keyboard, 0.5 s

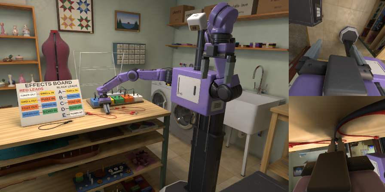R -276 535 1449, 36 67 -65, 88 0 48, 11. L 264 110 696, 0 100 0, -51 0 86, 94. Base. Camera 1413, 1 26 97, 100 -3 0

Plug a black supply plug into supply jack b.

R> r49 w9 i3 q2 j2 x5
